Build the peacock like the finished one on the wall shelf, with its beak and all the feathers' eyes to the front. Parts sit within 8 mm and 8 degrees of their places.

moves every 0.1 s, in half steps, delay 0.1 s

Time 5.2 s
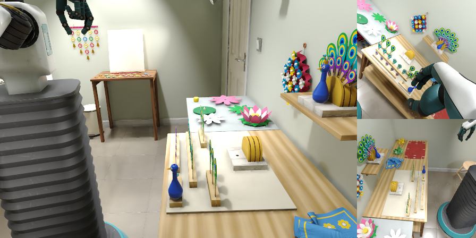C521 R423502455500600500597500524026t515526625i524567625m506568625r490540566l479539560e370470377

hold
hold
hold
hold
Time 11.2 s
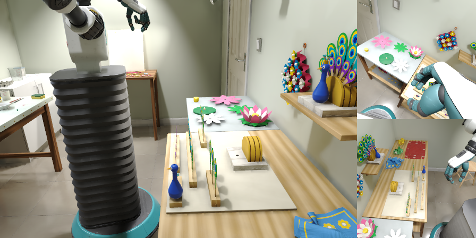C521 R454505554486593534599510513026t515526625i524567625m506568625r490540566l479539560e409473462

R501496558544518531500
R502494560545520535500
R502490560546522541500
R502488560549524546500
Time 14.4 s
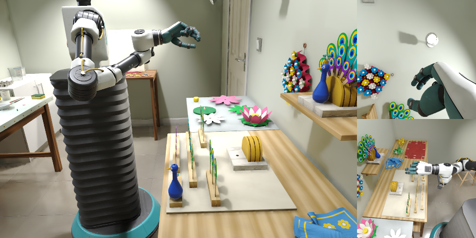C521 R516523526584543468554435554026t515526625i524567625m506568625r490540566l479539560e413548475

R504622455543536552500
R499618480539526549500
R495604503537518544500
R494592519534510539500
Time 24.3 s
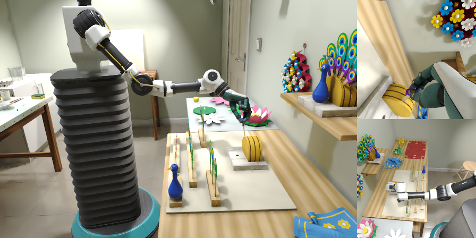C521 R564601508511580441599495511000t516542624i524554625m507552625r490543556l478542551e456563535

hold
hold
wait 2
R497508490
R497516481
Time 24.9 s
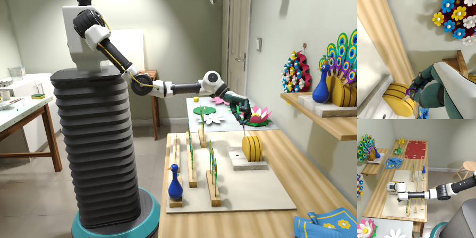C521 R564602507511580441599495511000t516542624i524554625m507552625r490543556l478542551e456563535

R496514484
R497504495
Rt502517494i498494498m498490495
hold
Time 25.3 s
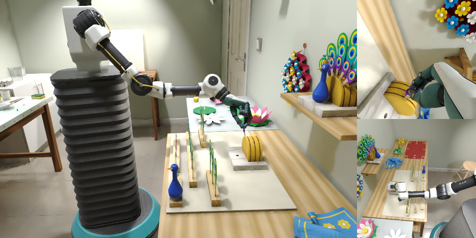C521 R564605504511580441599495511000t516542624i524554625m507552625r490543556l478542551e456563534

hold
Rt501508497i500496499m500495498
R497496499t500499500i500499500m501500500
Rt500497500i500502500m501502500
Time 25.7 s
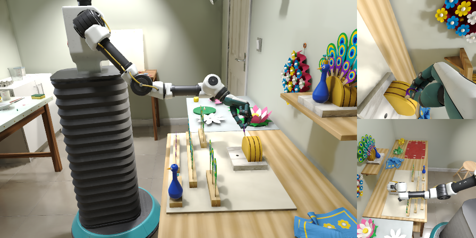C521 R564605504511580441599495511000t516542625i523555625m506553626r490543556l478542551e456563534

Rt500496500i500504500m500504500
R498496501t500490499i501512500m500512499r500499502l500499501
R499490507t500486499i500512500m500514499r501497503l501497503
R499478519t499489500i500508500m500510500r500499505l501498505
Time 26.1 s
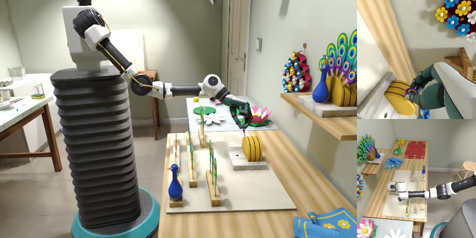C521 R564605504511580441599495511007t516537625i524559625m507558626r490543556l478541551e456563534

R496466531r500499503
R488456542502500499500r500501505l500500502
R474448550504500500500r500499505l500500502
R447448550512502501500
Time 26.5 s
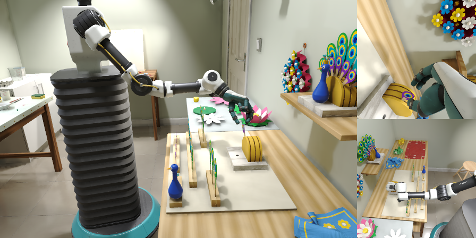C521 R564600509511580441599494511026t515526625i524567625m507568626r490541561l478539556e455564536

R419450547518502500500r500500502l501500502
R398460538521502500500r500500501l501500502
R389466529521502500500t500501500
R384476520522502502500l500500502
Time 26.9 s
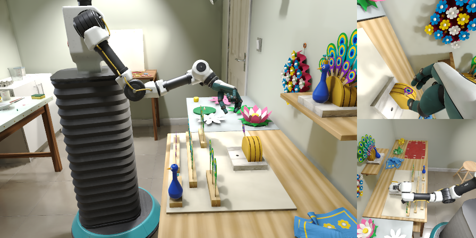C521 R550591518511586450599493510027t515526625i524567625m507568626r490541565l479539558e445571537

R381484515521502500500l500500501
R380494509519502501500
R381502501519502501500
R385512495519502501500
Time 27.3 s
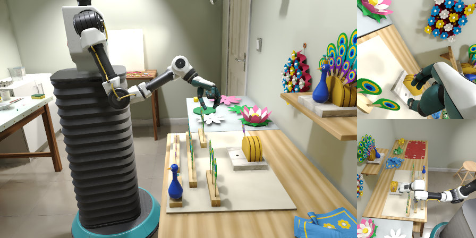C521 R528588522511592462599491508026t515527625i524567625m507568626r490540566l479539559e427578531

R385524492521502500500
R391538490522502502500
R398550490523502501500
R414560491522502502500
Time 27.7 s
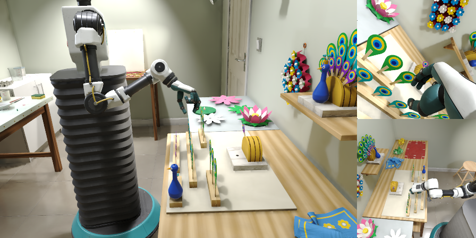C521 R506593521511596474599491505026t515527625i524567625m507568626r490540566l479539559e405578517

R433562492519502501500
R461554494
R482540496504500500500
R497522499
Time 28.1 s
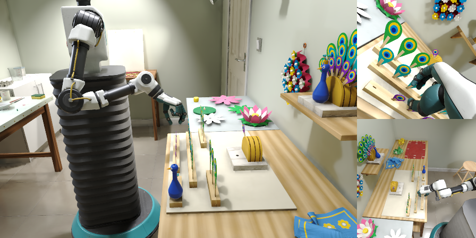C521 R491605519510599486600491503026t515527625i524567625m507568626r490540566l479539559e387571504

hold
hold
hold
hold
hold
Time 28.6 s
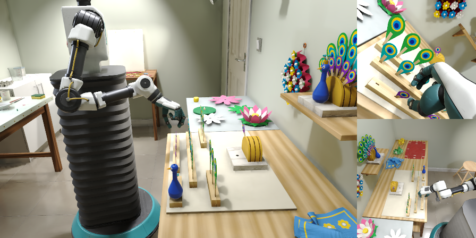C521 R491608519510599487599490503026t515527625i524567625m507568626r490540566l479539559e385571503

R503498505
R505498504
R505498504
hold
hold
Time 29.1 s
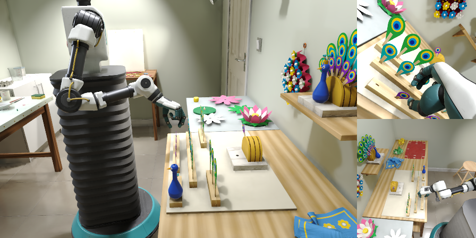C521 R491608519510599486599490503026t515527625i524567625m507568626r490540566l479539559e386571504

hold
R503522501504504503500t500506500i500495500m499494500
R506546499505506506500
R506552499i500495500m500494500
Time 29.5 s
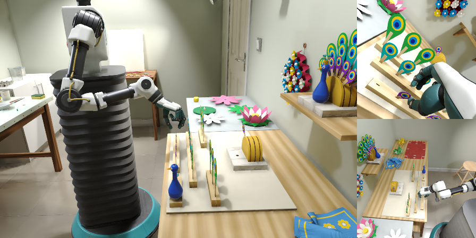C521 R491610519509599488600492501020t515529625i524565626m506565626r490540566l479539559e386571505

R504538500t500505500i500495500m500494500
R502520504t500505500i500495500m500494500
R501506502t500505500i500494500m500494500
Rt500505500i500494500m500494500
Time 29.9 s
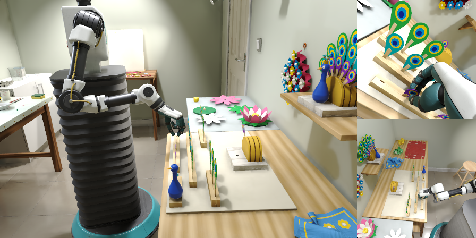C521 R492618519507599489600493500007t515536625i524559626m506557626r490540566l479539559e386573508

R501498502t500505500i500494500m500494500
Rt500505500i500494500
Rt500504498i499498499m500498498
Rt501510496i498496498m500495497r500500498l500500498
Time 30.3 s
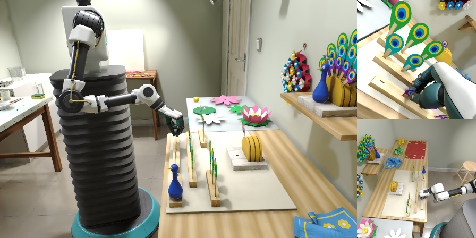C521 R492617519507599489600493500000t515539625i524553626m506552626r490540566l479539559e386573508

Rt502516493i498493496m499492495r500500497l501500497
R501496502t502518493
R501490502t502519493i498492496m499491496r500500497l501501497
R501470502r500500497
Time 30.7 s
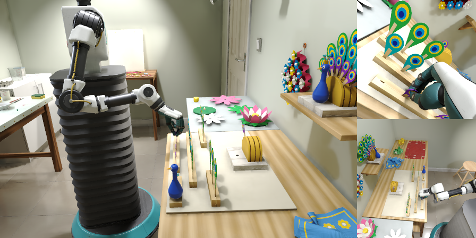C521 R492617519507599489600493500000t515541624i524552625m506552625r490540563l479539557e386573508

R501446502t502517494l500500498
R506418499498500501500i498490496r500500497l500500498
R515402494494500501500
R534392487487500500500r500501497l500501498
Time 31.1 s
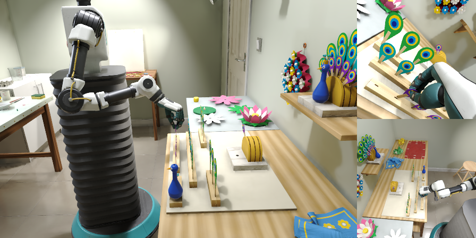C521 R493606518507599488600493500000t515541624i523552626m506552626r490540560l479540554e388571503

R551396480482500500500
R572408478479500500500
R591420479477500499500i498491496r500501498l500501499
R606438483477500499500
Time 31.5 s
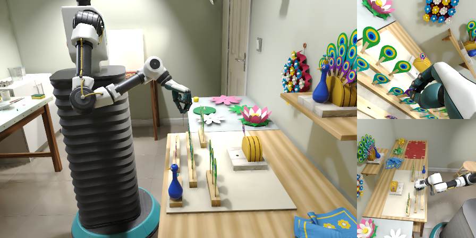C521 R503587513507597477600493501000t515541624i524552626m506552626r490541557l478541552e403569497

R613454488479498499500
R620470491484498499500r499502499l500501499
R622482492486500498500
R623496490487500498500
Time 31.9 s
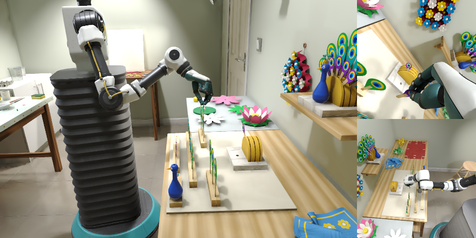C521 R526579510507593465600493503000t515541624i524552625m506552626r490543556l478542551e427573511

R622506488487500498500
R618516483485500497500
R614526481485498497500
R600540475487498496500
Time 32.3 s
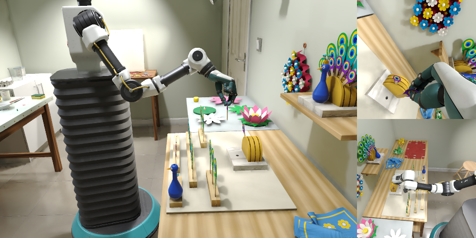C521 R550581506507590457600493503000t515541624i524552625m506552626r490543555l478542551e447568523

R581548473489498497500
R549548477492500497500
R522536482
R503522489
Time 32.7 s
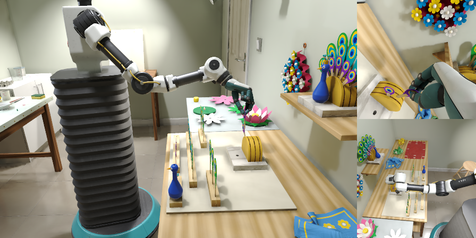C521 R565589501508587451600493504000t515541624i524552625m506552626r490543555l478542551e458561529

hold
hold
hold
hold
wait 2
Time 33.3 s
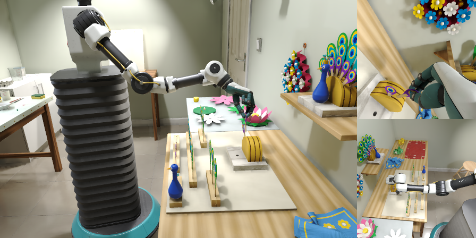C521 R565591500509587451600492504000t515541624i524552625m506552626r490543555l478542551e458561528

R496496500
R496494500
hold
hold
hold
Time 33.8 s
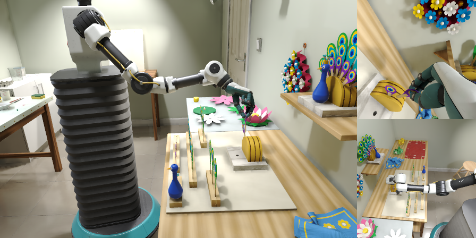C521 R565591500509587451600492504000t515541624i524552625m506552626r490543555l478542551e458561528

R496498502493498499500
R496502502488498499500
R496504502488498499500
R498502501490498498500
R497506499
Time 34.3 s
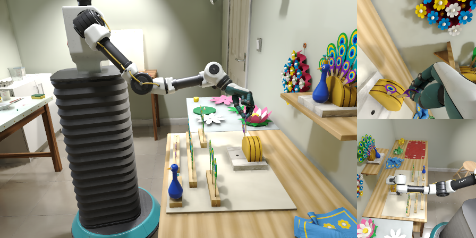C521 R564592499509584446600492506000t515541624i524552625m506552626r490543555l478542551e457561529

R498512496
R496516493
R496514493
R498508496
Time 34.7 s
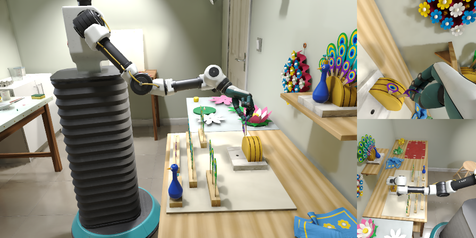C521 R565595498510582444599492507000t515541624i524552625m506552626r490543555l478542551e457562529

hold
hold
hold
R495510496
R497524490
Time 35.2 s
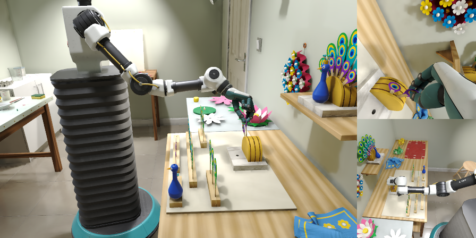C521 R565596498510582444599492507000t515541624i524552625m506552626r490543555l478542551e457562529

R497522490
R498506496
hold
hold
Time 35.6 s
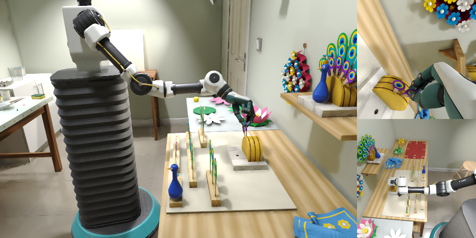C521 R565600496510582444599492507000t515541624i524552625m506552626r490543555l478542551e457562529

Rt501509497i499496498m499495497
R498498501t500501500i500499500m500499500
Rt500498500i500502500m500502500
Rt500496500i500504500m500504500
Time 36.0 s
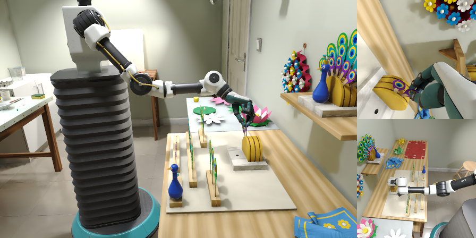C521 R565600496510582444599492507000t515540625i524553626m506552626r490543555l478542551e457562529

R496496502t500490500i501510500m500512500r500499502l500499501
R497488504t500485500i500514500m500515500r501496504l501497503
R497472511t500490500i499510500m500511500r500499505l501498506
R496458518r500499503l501499504
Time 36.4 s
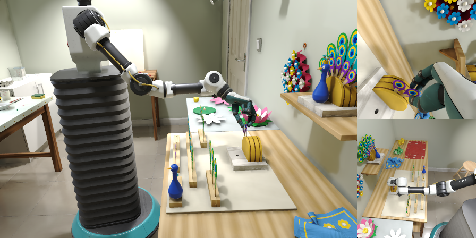C521 R565600496510582444599492507017t515531625i525562626m506563626r490542557l478541552e457562529

R489444526m500500499r500501505l500500502
R477440530l500500502
R446444535498500501500
R418456536r500500502
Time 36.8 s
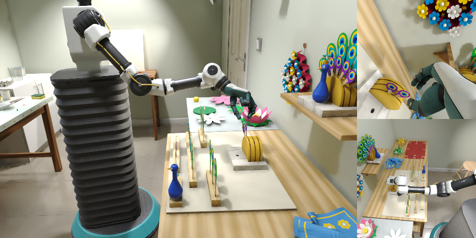C521 R563591501510582444599492507026t515526625i524567625m506567625r490541563l478540556e455563529

R393472533l500500502
R384484529r500499501
R381498522503500501500r500499501
R381510519504500500500l501500501
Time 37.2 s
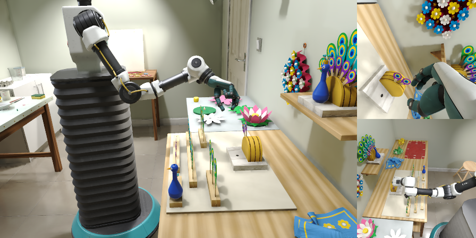C521 R545585507511582444599492507026t515526625i524567625m506567625r490541565l478540559e441572528

R382518512507500501500
R382526508510502502500
R386532501513502502500l500499500
R388540498514502502500
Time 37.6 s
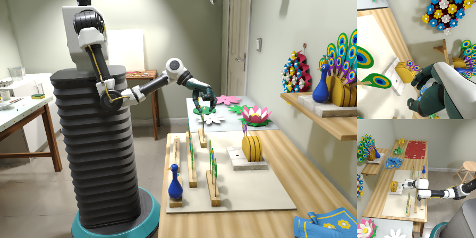C521 R522588510511584447599491507026t515526625i524567625m506567625r490540566l479540560e421578523

R391544494513500500500
R396550491513500500500
R410556488512500501500
R431560484510500502500
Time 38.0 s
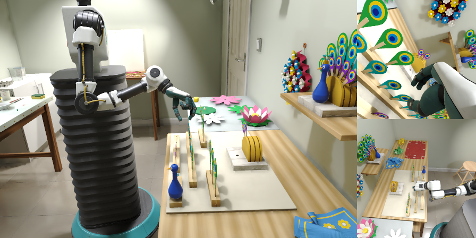C521 R500597509511589455599491505026t515526625i524567625m506567625r490540566l478539559e397576512

R460552485
R485538488503500501500
R499518494
R502506499
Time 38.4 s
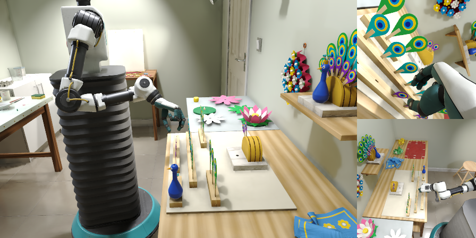C521 R491607506511591460599491505026t515526625i524567625m506567625r490540566l478539559e385571504

hold
hold
hold
hold
R505498504
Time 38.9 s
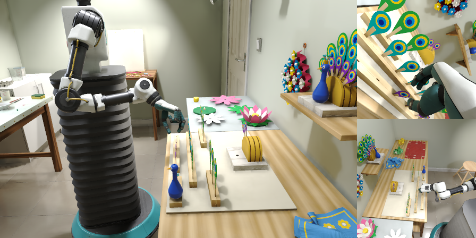C521 R491608506511591460599491505026t515526625i524567625m506567625r490540566l478539559e385570503

hold
hold
hold
R504522495502502504500t500506500i500495500m500496501
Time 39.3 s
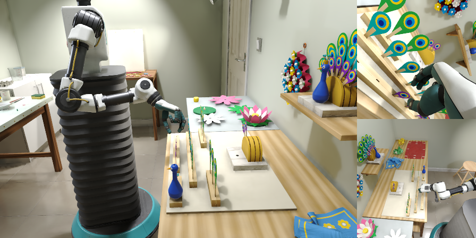C521 R491608506510591460599491505026t515526625i524567625m506567625r490540566l478539559e385571504

R508542489503504505500
R509548486t500506500i500495500m500495500
R506536490t500505500i500494500m500494500
R504520495t500505500i500495500m500494500
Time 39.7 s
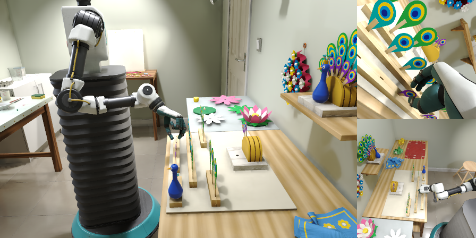C521 R492617503508592461600493503013t515533625i524561626m506561626r490540566l478539559e387572505

R502506499500500500500t500505500i500494500m500495500
Rt500505500i500494500m500494500
Rt500505500i500494500m500494500
Rt500505500i500495500m500494500
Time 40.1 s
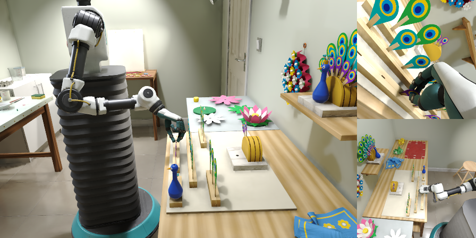C521 R492618503508592461600493503000t515539625i524554626m506554626r490540566l478539559e387572505

Rt500504499i499497499m500497499
Rt501511496i498494497m500496497r500500498l500501498
Rt502517493i498492496m499493495r500500497l501500497
Rt502518492l501501497
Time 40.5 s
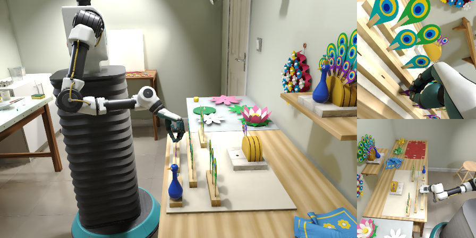C521 R492618503508592461600493503000t515540625i523552625m507552625r490540565l478539558e387572504

R501492502t502517493i498491497m499492496r500500497l501501497
R501470502r500500497
R502446504r500500497l500500498
R509422504r500500497l500500498
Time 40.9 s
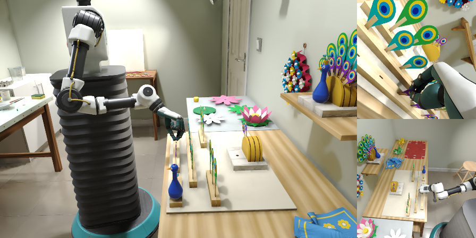C521 R492614503508592461600493503000t515541624i524552626m506552625r490540561l479540555e387571503

R521406505503500501500
R547400507i498491496r500501497l500501498
R570402508503500501500
R588414508503500501500
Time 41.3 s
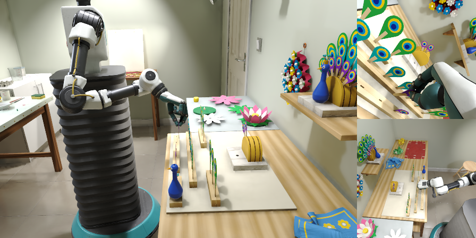C521 R498597503508592462600493503000t515541624i524551626m506552625r490541558l479541553e394567495

R598424503r499501499l500501499
R605436494
R607446485499500498500
R610456476496500497500r500501499
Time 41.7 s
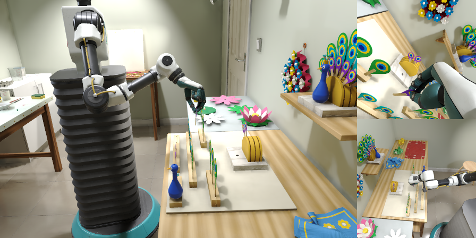C521 R517584503507593463600494503000t515541624i524551625m506552625r490542557l478542551e416569497

R611466471
R613478466495500498500
R614488463495500498500
R614504463
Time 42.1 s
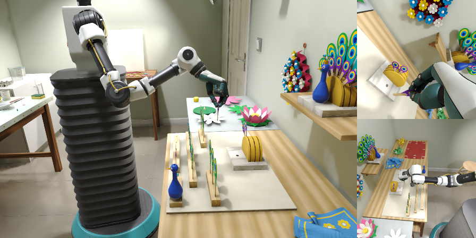C521 R539578496507592461600493503000t515541624i524551625m506552625r490542556l478542551e437566505

R612516464496500497500
R598534467
R576546473
R548548484
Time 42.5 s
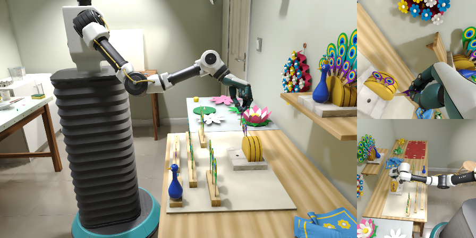C521 R562584488507591460600493503000t515541624i524551625m506552625r490542556l478542551e457557516

R521538493
R504520498
hold
hold
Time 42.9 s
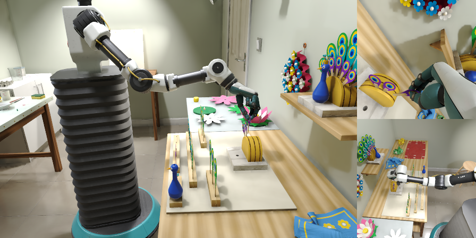C521 R565589487508591460600493503000t515541624i524551625m506552625r490542556l478542551e459556518

R497498504499500498500
hold
hold
R496500500497502495500
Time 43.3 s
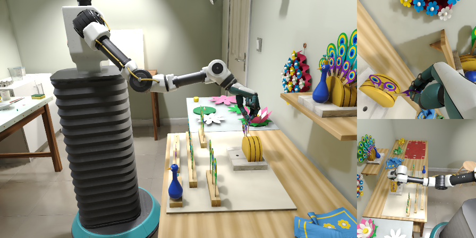C521 R565589487509591459600492503000t515541624i524551625m506552625r490542556l478542551e459556518

R494506501495506491500
R492516502
R495520503
R496524502
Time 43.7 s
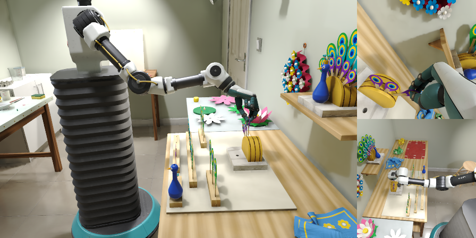C521 R565591487511590457599488501000t515541624i524551625m506552625r490542556l478542551e457558519

R498524501
R498524501
R496522502
R497514504
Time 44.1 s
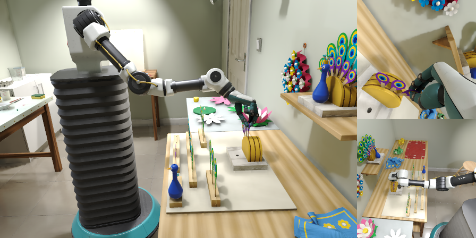C521 R565597487511590457599488501000t515541624i524551625m506552625r490542556l478542551e457559519

hold
R496500502
hold
hold
Rt501509497i499495498m500496498
